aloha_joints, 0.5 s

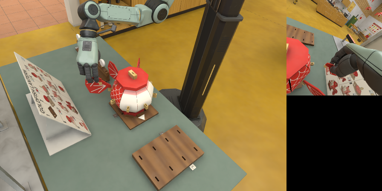R joints -27 29 78 32 -82 -54, 584 395 1005, 3 6 -100, 11 99 6, 0, tips 19 47 148, 31 66 150, 8 65 150, -14 52 67. Torso joints 787. Base. Camera 488 1043 1584, -13 -67 -73, -99 12 6
[-0.474, 0.501, 1.368, 0.564, -1.440, -0.944, 0.00, 0.019, 0.047, 0.148, 0.031, 0.066, 0.150, 0.008, 0.065, 0.150, -0.014, 0.052, 0.067, 0.787, 0.000, 0.000, 0.000]

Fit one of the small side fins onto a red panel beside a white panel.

[-0.538, 0.680, 0.927, 0.684, -1.513, -1.454, 0.00, 0.020, 0.059, 0.144, 0.030, 0.061, 0.148, 0.007, 0.060, 0.147, -0.014, 0.052, 0.068, 0.787, 0.000, 0.000, 0.000]
